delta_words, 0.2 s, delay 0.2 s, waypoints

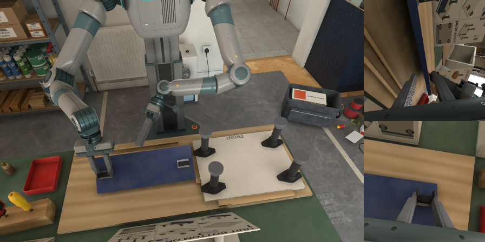R -334 808 485, 3 97 -23, -99 0 -14, 39. L -205 776 610, -40 50 -77, 7 -82 -57, 44. Base. Camera 1749, -2 73 69, 100 3 0

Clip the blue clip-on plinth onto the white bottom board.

R up 1 cw 1 close 38 L right 1 down 1 near 1 tipaway 0 B500500500
